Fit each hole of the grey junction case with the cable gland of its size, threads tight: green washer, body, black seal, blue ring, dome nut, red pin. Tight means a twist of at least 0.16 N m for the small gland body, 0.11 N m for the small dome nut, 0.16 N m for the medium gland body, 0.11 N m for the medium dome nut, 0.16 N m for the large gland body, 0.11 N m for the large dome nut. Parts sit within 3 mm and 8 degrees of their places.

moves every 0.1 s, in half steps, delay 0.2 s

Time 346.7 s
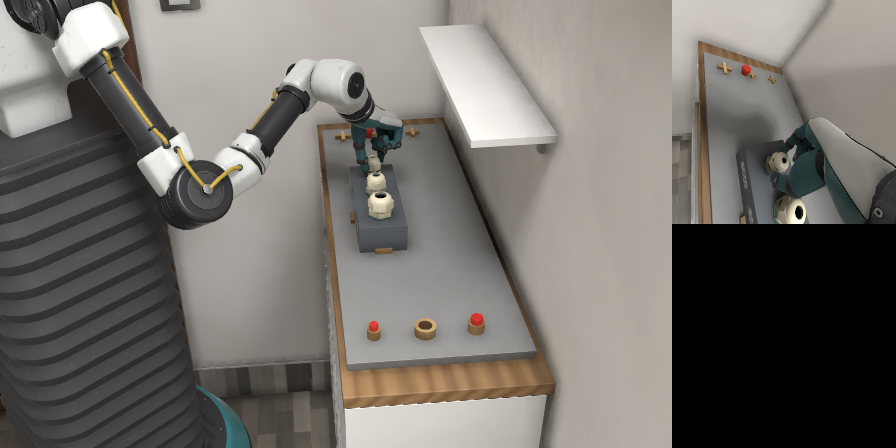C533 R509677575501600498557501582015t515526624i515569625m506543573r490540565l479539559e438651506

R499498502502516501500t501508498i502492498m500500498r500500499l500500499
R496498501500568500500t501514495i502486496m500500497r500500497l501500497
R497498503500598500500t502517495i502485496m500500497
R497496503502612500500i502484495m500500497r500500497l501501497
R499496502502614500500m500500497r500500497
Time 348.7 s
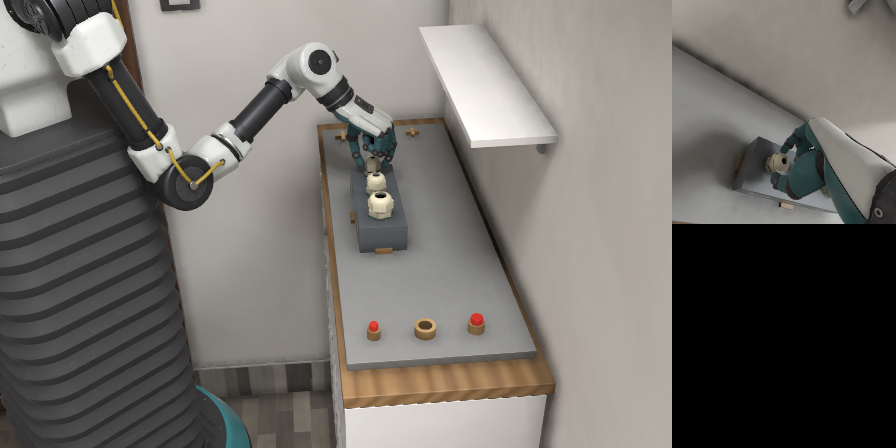C533 R510677575501600499600499496018t514524624i516570625m506544566r490540559l478540553e424661538

R497496503500382500500m500500506
R497496503500386502500t501505500i499497500m500500507r500501507l501499506
R496496501500386502500t500505500i499497500
R498496500502406501500t500505500i499496500
R500496500502456501500t500503499i500497499
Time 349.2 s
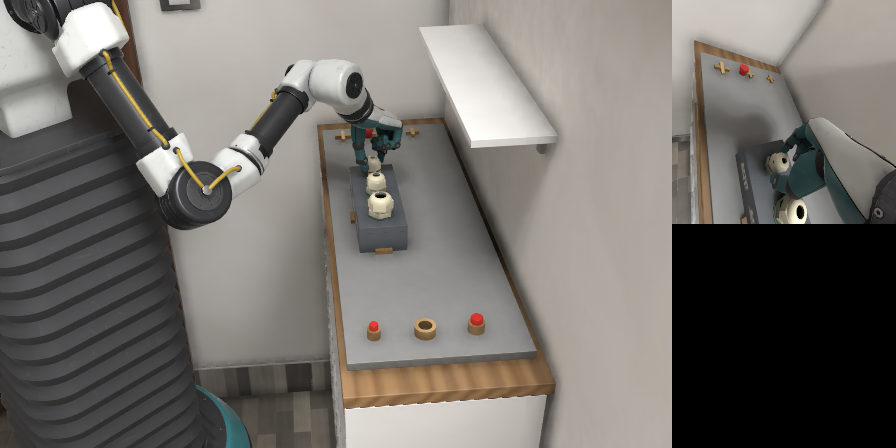C533 R509677576501600499559500581016t515525624i515569625m507544573r491540564l479539558e437651506

R500496502502512501500t501509498i502491498m500500498r499500498l500501498
R499498502500564500500t501515496i502486496m500500497r500500497l500500497
R496496501500594500500t502515495i502486496m500500497r500500497l501500497
R496496501502610500500t502517495i502485496m500500497r500500497l501500497
R499496502502614500500m500500497r500500497
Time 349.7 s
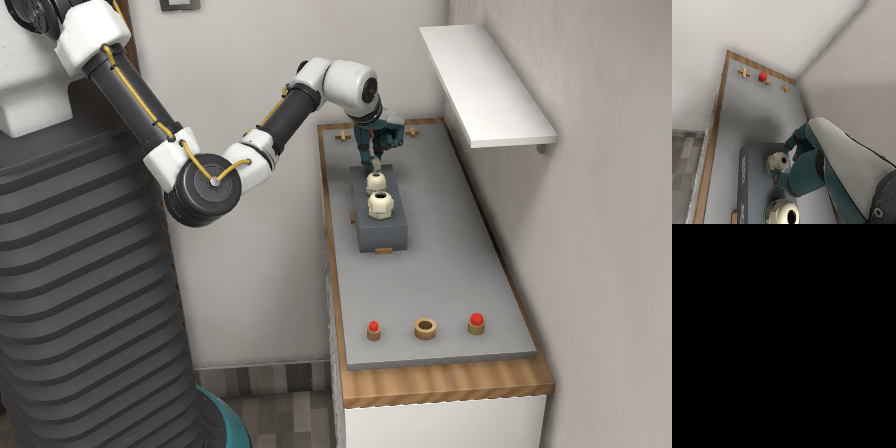C533 R510677576501600500555500584011t514528624i515566625m507544572r490540564l479539557e441647502

R499496502500618500500m500500497r500500497l500500498
R499496502500620500500m500500497r500500497l500500498
R499496502498622500500
R499496502498626500500t503516495m500500497r500501497l500501498
R500496502498626500500
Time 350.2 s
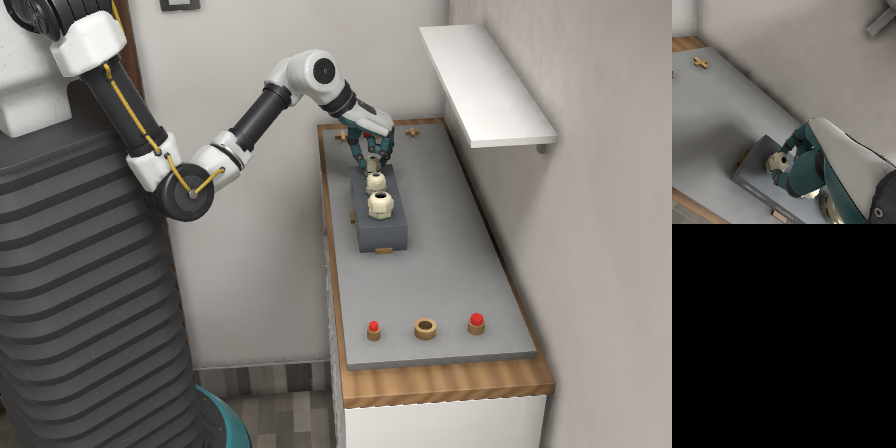C533 R509677575500600501600500503011t514529624i516566625m507544567r490540559l479539554e426661527

R500496502498626499500t503515496i501487496m500500498
R500496502498586499500t501507499i500494499m499500500r500500501
R499496502498526499500t500501500i500501500m500500502r500499501l500499501
R498496500498458500500t501498500i501503500
R498496500499410502500t501497500i501505500
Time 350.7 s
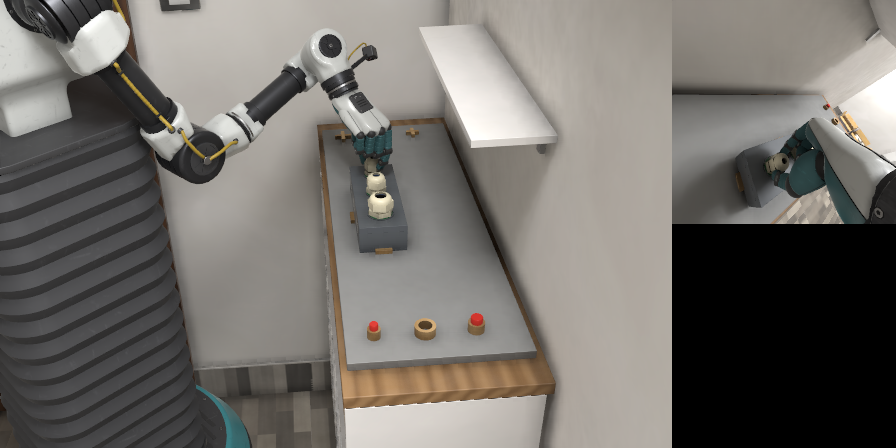C533 R509677576501600500567499425012t513528624i515566625m506544565r491541558l479540552e428657554

R498496499498384500500
R498496499500376500500i500501500
R498496499500376500500
R498496500500378500500t500500499
R497496503500380500500t500499500m500500501r500500502l500500501
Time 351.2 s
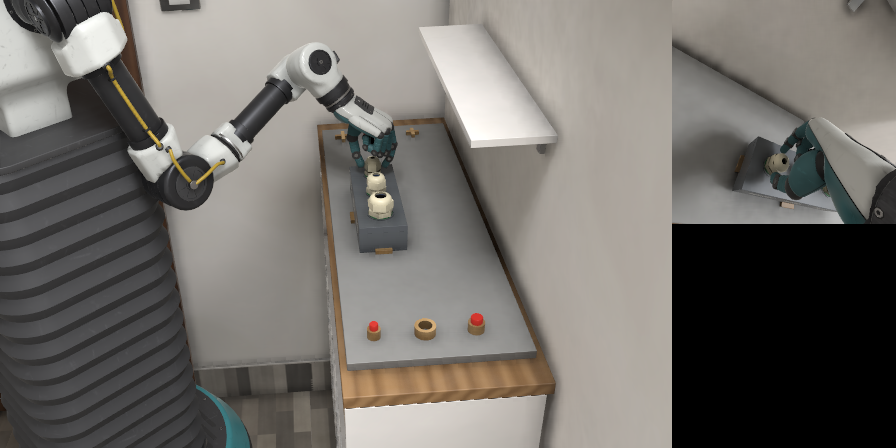C533 R510677575500600500600500494018t514524624i516570625m507544566r491540558l479539553e424661538

R497496503500382500500i499501500m500500504l501499502
R497496503500384500500m500500506r499501504l500501504
R498496500500388502500t501499500r500500504l500500503
R498496500502400501500i500501500r500500504l500500502
R500494502502436501500m499500502r500500502l500500502
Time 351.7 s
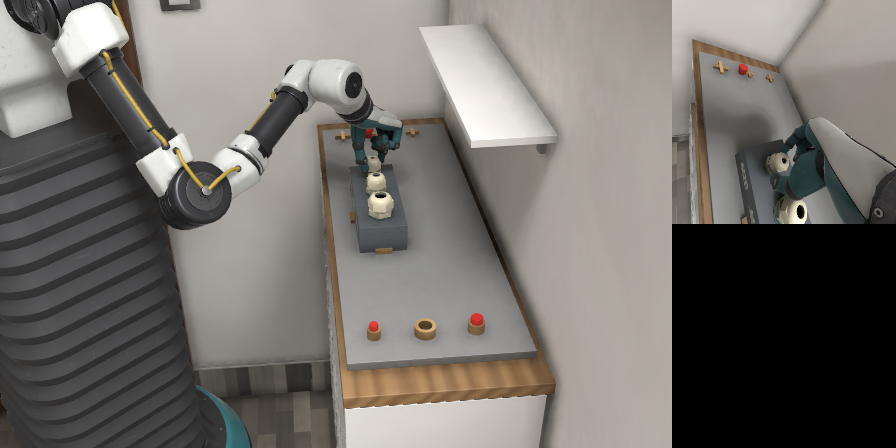C533 R509677576502600499560500580019t514523624i515571625m507544571r490540562l479539556e437652507

R499494502502472501500r500500502
Rl500500502
Rm500500501
hold
hold
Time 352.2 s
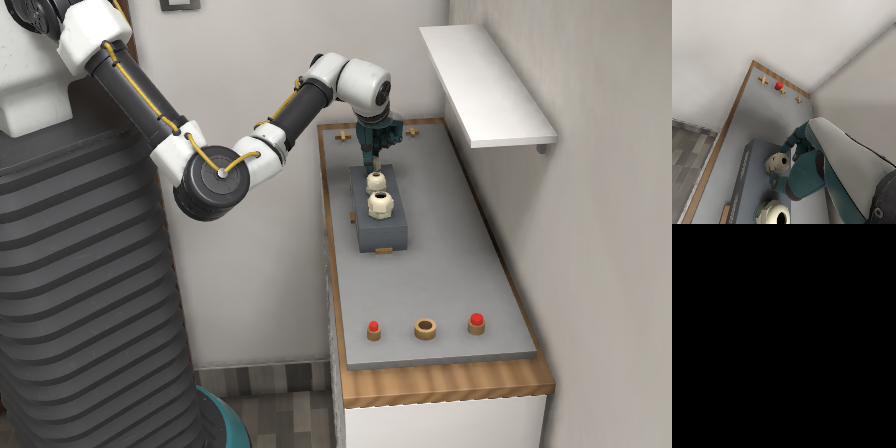C533 R509677576501600500526500597020t515522624i515572625m506544574r490540565l478539559e445643501

R500498500
R500500502
hold
hold
hold
R498498500500490500500
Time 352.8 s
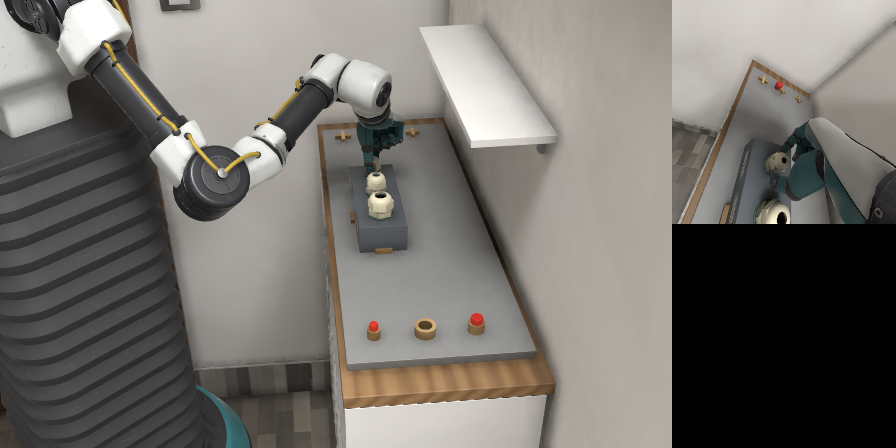C533 R510677576501600500526500596020t515522624i515572625m506544574r490540566l478539559e445644501

R498498500500480500500
R498496500500470500500
R499498502500468500500t500504500i500496500
hold
R497498503500494500500t500504500
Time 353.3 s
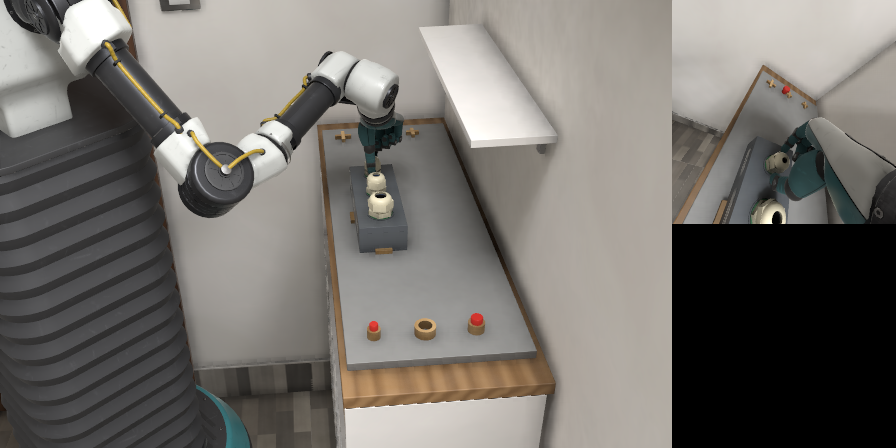C533 R509677576501600500512500599020t515522624i515572625m506544574r490540566l478539559e447643502

R496496501t500504500i500496500
R496496501500504500500
R498496500500506500500t500499500i500496500
R498496500500508500500t500504499
R498498500500518498500t501513497i501489497m500500497r500500498l501500498
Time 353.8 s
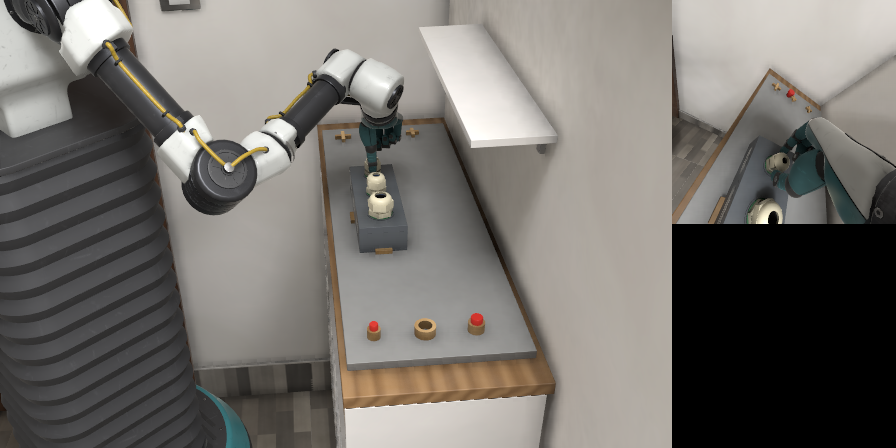C533 R509677576501600500508500600013t515527624i516567625m506544574r490540566l478539559e448642503

R498498500500534500500t502522493i502481493r500500497
R498498500500564500500t503522493i503479492m500500497l501501497
R498498500500590500500t503523493i504479493m500500497r500500497
R498496500500606498500m500500497r500500497l500500498
R499496502502612500500m500500497l500500498
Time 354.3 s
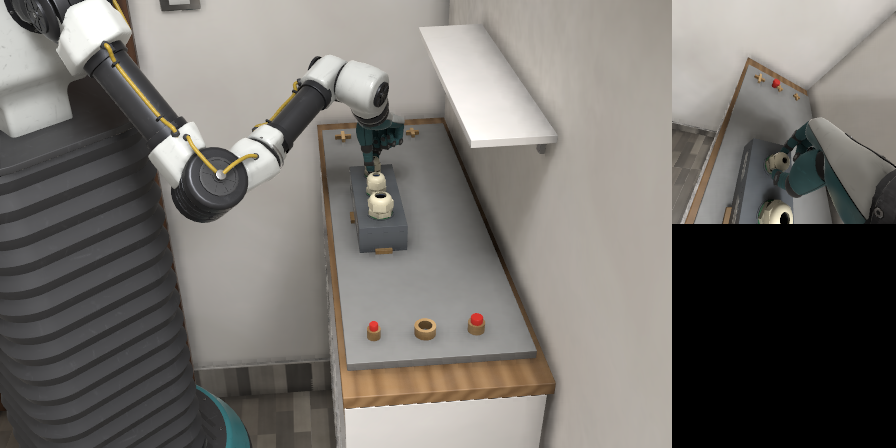C533 R510677576500600500538500592010t515529624i515565625m506544571r491540563l479540557e444644501

R497496503502600500500t503522493i501478492m500500497r500500497l500500498
R497496505500574500500
R499498502498554499500t505522493m500500497r499501497l500501498
R500496500498544499500
R500496500498542500500t508522493i504479493m500500497l500501498
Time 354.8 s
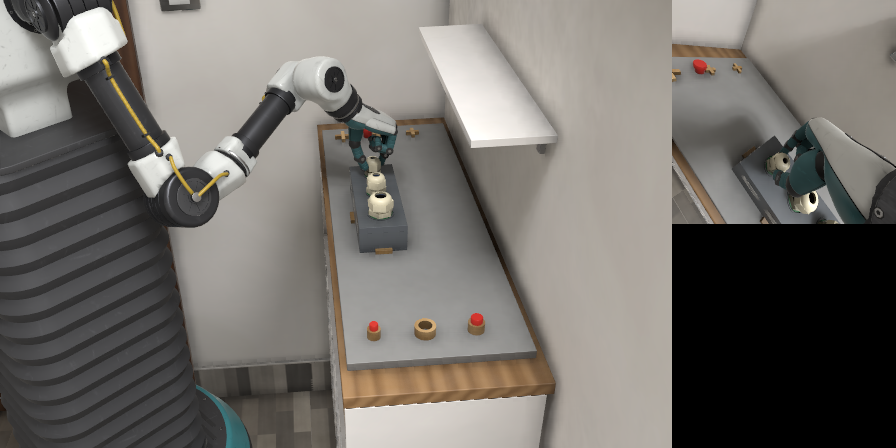C533 R509677576501600501592499540010t512529624i515565625m506544566r491540559l479540554e430658516

R498496500500542500500
R498496500500542500500m500501498r500501499l500501499
R498496500500542498500
R498496500498536500500
R498496500498528500500t511523492i501480492r500502499
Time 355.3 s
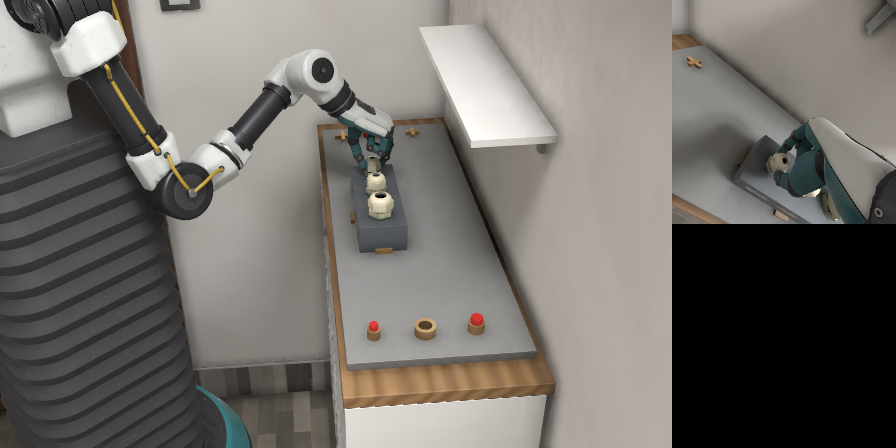C533 R509677576501600501600499506010t511529624i518564625m506544563r490541556l478542551e425661529

R498496500500516500500
hold
Rt513523492
hold
hold
